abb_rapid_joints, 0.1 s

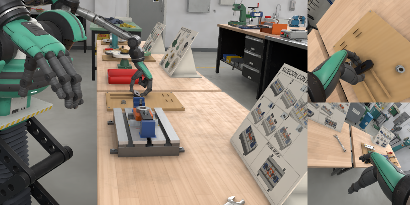R joints 114 90 -75 112 -93 83 -158, 467 -400 258, 0 1 -100, 100 0 0, 96, tips 15 -12 123, 21 106 124, 4 106 125, -13 107 122, -28 104 102. L joints 64 132 -81 120 99 -50 16, 228 545 25, -35 -20 -91, -81 -42 41, 37, tips 15 -21 124, 23 -73 125, 6 -73 125, -10 -40 66, -21 -39 59. Torso joints 202. Base. Camera 880 -943 437, -34 90 -27, 93 37 4
T_ROB_R: MoveAbsJ [114.2,89.6,-74.8,111.6,-92.6,82.8,-157.7], vmax, fine, tool0;
T_ROB_R: g_MoveTo 96.0;
T_ROB_R: Set_thumb [15.0,-12.0,123.1];
T_ROB_R: Set_index [21.1,105.7,124.2];
T_ROB_R: Set_middle [4.0,106.3,125.3];
T_ROB_R: Set_ring [-12.5,106.7,121.6];
T_ROB_R: Set_little [-28.1,104.4,102.2];
T_ROB_L: MoveAbsJ [64.3,131.6,-80.9,119.6,99.1,-50.1,16.3], vmax, fine, tool0;
T_ROB_L: g_MoveTo 36.8;
T_ROB_L: Set_thumb [15.1,-21.0,124.2];
T_ROB_L: Set_index [23.3,-72.9,125.3];
T_ROB_L: Set_middle [6.1,-72.7,125.1];
T_ROB_L: Set_ring [-9.8,-40.0,65.8];
T_ROB_L: Set_little [-21.2,-38.7,59.4];
Set_torso [202.1];
Set_base [0.0,0.0,0.0];

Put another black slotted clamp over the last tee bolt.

T_ROB_L: MoveAbsJ [64.2,131.7,-81.3,119.8,98.8,-49.5,16.4], vmax, fine, tool0;
T_ROB_L: g_MoveTo 37.0;
T_ROB_L: Set_thumb [15.2,-20.9,124.1];
T_ROB_L: Set_index [23.3,-73.0,125.2];
T_ROB_L: Set_middle [6.1,-72.6,125.0];
T_ROB_L: Set_ring [-9.9,-40.3,65.6];
T_ROB_L: Set_little [-20.9,-38.7,59.6];
Set_base [-0.1,-0.1,0.0];
